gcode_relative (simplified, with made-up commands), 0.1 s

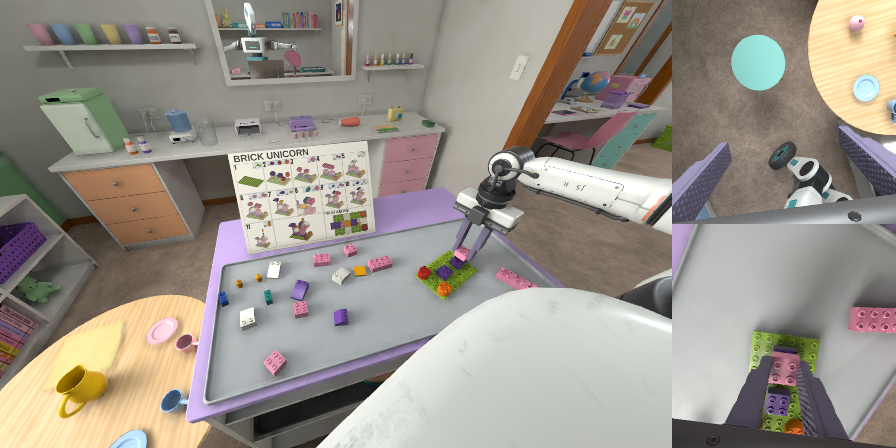R 269 -595 69, 0 -1 -100, -100 3 0, 31. L 255 500 180, 0 0 -100, 84 -55 0, 128. Base. Head -37 40. Camera 137 -51 532, 61 -46 -65, -60 -80 0

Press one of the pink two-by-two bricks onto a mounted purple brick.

T1 G91 G1 X0.0 Y0.0 Z0.0 A0.0 B0.0 C0.0 S20.6
